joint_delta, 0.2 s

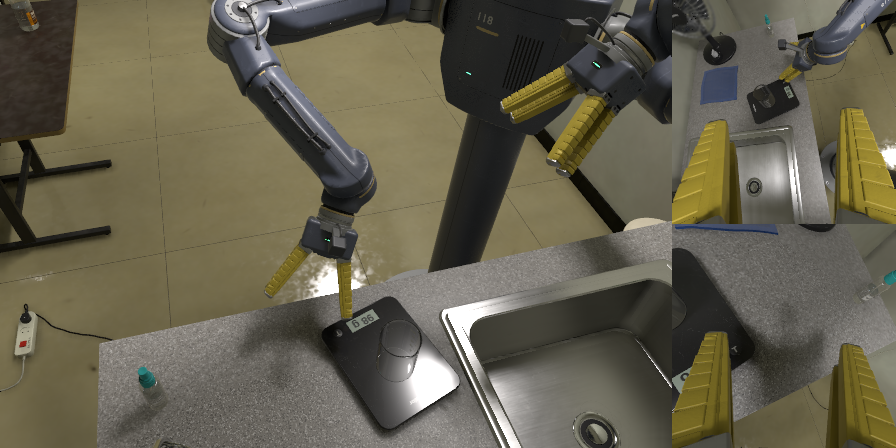R joints 96 24 -116 107 -160 71 55, 696 -55 996, 68 13 -72, 41 -88 24, 110. L joints 93 50 -47 142 -126 113 13, 436 160 1304, 56 -41 -72, -65 -75 -9, 110. Camera 1100 272 1794, -55 -37 -74, -58 82 2

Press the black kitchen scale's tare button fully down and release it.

R478487502450504469493500
